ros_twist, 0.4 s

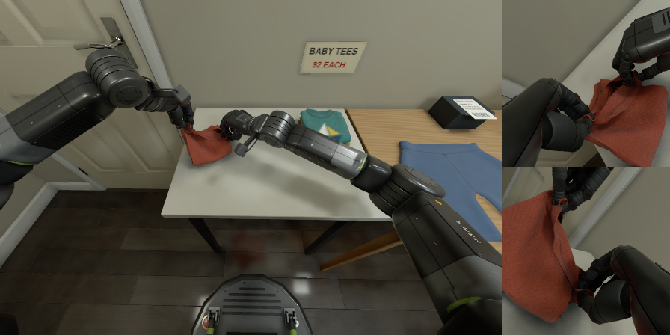R 613 87 817, 30 34 -89, 60 66 45, 0, tips 16 44 121, 21 57 124, 4 59 124, -13 57 122, -28 59 109. L 566 200 889, 0 0 -100, -98 21 0, 0, tips 15 -52 119, 19 -61 126, 4 -55 124, -13 -51 122, -28 -53 109. Base. Camera 168 2 1239, 59 1 -81, 1 -100 0

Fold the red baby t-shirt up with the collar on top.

right_twist: {linear: {x: -0.006, y: -0.004, z: -0.007}, angular: {x: 0.00, y: 0.00, z: 0.00}}
right_gripper: {position: 0.000}
right_thumb: {thumb_x: 0.007, thumb_y: 0.047, thumb_z: -0.029}
right_index: {index_x: -0.002, index_y: -0.028, index_z: -0.013}
right_middle: {middle_x: 0.000, middle_y: -0.015, middle_z: -0.005}
right_ring: {ring_x: 0.000, ring_y: -0.006, ring_z: 0.000}
right_little: {little_x: 0.000, little_y: -0.004, little_z: 0.000}
left_twist: {linear: {x: 0.000, y: 0.000, z: 0.000}, angular: {x: 0.00, y: 0.00, z: 0.00}}
left_gripper: {position: 0.000}
left_thumb: {thumb_x: 0.000, thumb_y: 0.000, thumb_z: 0.000}
left_index: {index_x: 0.000, index_y: 0.000, index_z: 0.000}
left_middle: {middle_x: 0.000, middle_y: 0.000, middle_z: 0.000}
left_ring: {ring_x: 0.000, ring_y: 0.000, ring_z: 0.000}
left_little: {little_x: 0.000, little_y: 0.000, little_z: 0.000}
cmd_vel: {linear: {x: 0.000, y: 0.000}, angular: {z: 0.000}}
